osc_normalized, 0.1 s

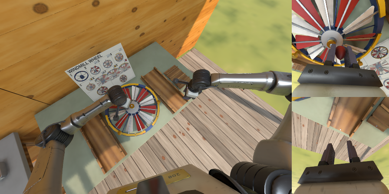R 383 -321 224, 0 0 -100, 88 -48 0, 37. L 429 72 175, -1 1 -100, 58 82 0, 27. Base. Head -15 69. Camera 214 -14 802, 35 -9 -93, -26 -97 0

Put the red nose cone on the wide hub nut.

[0.000, 0.000, 0.000, 0.000, 0.000, 0.000, 0.22, 0.010, -0.066, -0.061, -0.002, 0.007, -0.012, 1.00, 0.000, 0.000, 0.000, 0.000, 0.000]
